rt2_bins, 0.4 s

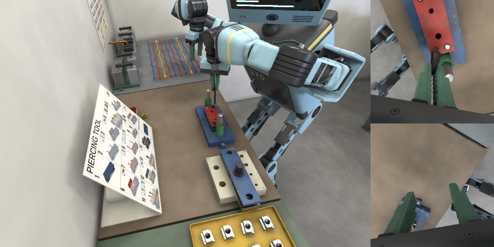R 327 -257 218, 5 -5 -100, -94 -33 -3, 50. L 385 -31 174, -2 -1 -100, 62 -78 -1, 5. Camera 885 596 681, -36 -66 -66, -85 53 -7

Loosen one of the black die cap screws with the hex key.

0 121 122 126 137 136 98 140 128 128 125 128 128 127 255
